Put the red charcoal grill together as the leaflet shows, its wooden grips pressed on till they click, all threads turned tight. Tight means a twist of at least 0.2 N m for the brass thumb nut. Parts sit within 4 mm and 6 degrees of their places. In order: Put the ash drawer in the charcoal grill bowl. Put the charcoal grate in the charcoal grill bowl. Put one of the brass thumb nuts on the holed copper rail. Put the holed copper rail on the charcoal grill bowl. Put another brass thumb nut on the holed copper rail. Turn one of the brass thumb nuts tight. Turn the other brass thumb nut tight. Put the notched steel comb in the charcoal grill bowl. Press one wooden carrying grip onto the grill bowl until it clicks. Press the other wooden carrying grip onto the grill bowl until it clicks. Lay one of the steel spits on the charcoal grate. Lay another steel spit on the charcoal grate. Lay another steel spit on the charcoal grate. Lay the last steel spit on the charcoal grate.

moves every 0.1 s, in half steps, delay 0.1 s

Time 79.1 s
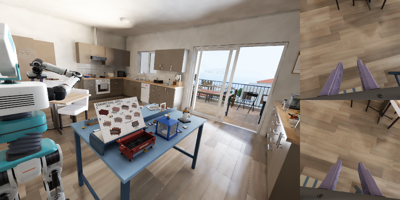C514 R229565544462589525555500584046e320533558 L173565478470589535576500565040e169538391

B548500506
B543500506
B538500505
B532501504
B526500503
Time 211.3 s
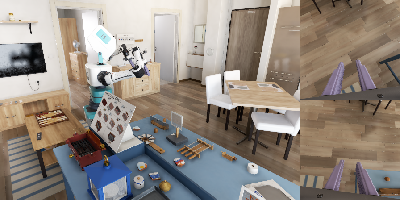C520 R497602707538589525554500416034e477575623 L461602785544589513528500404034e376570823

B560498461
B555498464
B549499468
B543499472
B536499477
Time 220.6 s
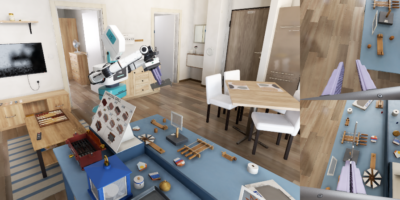C520 R518589580544585470426515435003e424569596 L522602694537589473440500420034e506570781

R433456425492502500500
R425468426491502502500
R421482427493502505500
R419490427495502505500
R416492428493504507500
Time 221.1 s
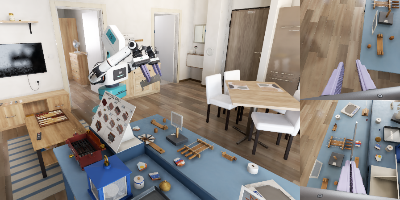C520 R498580560541584464425509435003e410566588 L522602694537589473440500420034e506570781

R414492428493504507500
R414492430495502507500
R416494430495502507500
R416494428493504507500
R416494428493504507500
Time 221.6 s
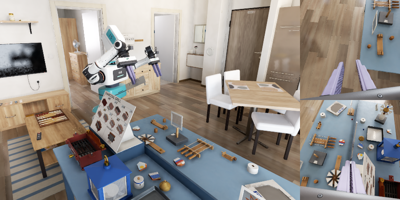C520 R472578537535583457422500437003e392569581 L522602694537589473440500420034e506570781

R414500432495502507500
R411508435496502507500e449508492
R410518439499504506500
R411528445501502506500
R412538452503502507500
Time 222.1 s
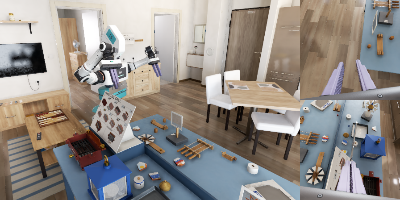C520 R448582519529584455421494438003e378573578 L522602694537589473440500420034e506570781

R415548456505502507500
R417558465509502508500
R418566471511502508500
R423572478511500508500
R426576483511500506500
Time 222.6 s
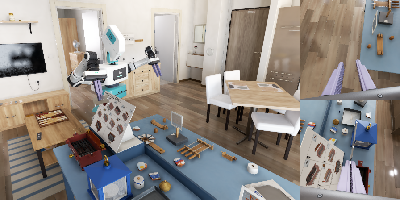C520 R427597510523589460421493439003e367580577 L522602694537589473440500420034e506570781

R425578485513502507500
R425580485515502507500
R427580485513500507500
R427578487513500507500
R427578487513500507500
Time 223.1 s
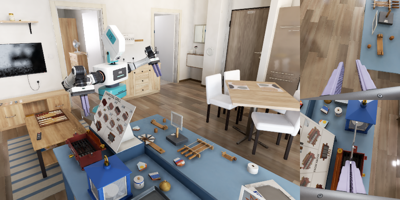C520 R406619506517594472421495438003e356589579 L522602694537589473440500420034e506570781

R427578487513500507500
R425578485513502507500
R427578485513502505500
R429578488513500507500
R435576487511500506500
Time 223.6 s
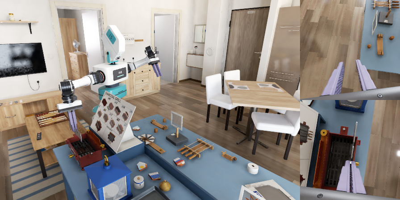C520 R386642502511598485421499439003e351593580 L522602694537589473440500420034e506570781

R461566492507500504500
R484552499
R496526501
R500506500
R502498500
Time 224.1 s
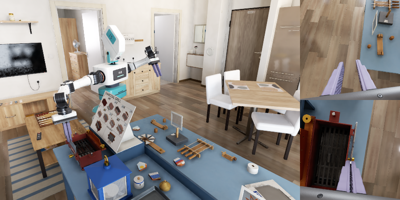C520 R378656500509599489421500439003e352594580 L522602694537589473440500420034e506570781

hold
R500498500
R500506500
R502514500500502502500
R500516500
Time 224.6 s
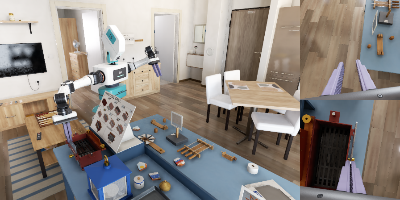C520 R378657500509599489421500439003e352595580 L522602694537589473440500420034e506570781

R500514500500500500500
hold
R500500502
hold
hold
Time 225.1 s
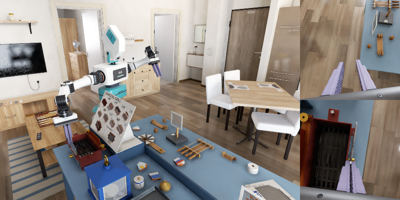C520 R379660501508599489421500439003e351595580 L522602694537589473440500420034e506570781

R500500500
R500504500
R500506500
R500508500
R500510500
R500510500
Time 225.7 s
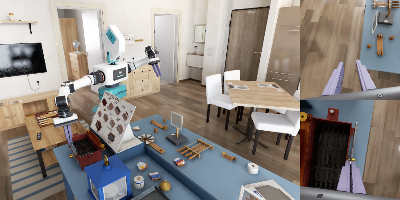C520 R378661500508599489421500439003e352595580 L522602694537589473440500420034e506570781

R500508500
R500508500
R500508502
R500508502
R500508500
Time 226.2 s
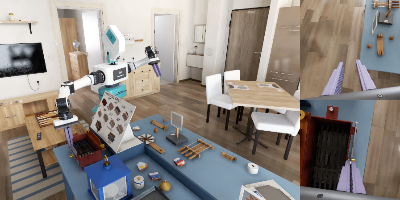C520 R379664501508599489421500439003e351596580 L522602694537589473440500420034e506570781

hold
hold
hold
R500500500
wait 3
R500500500500500500519
hold
hold
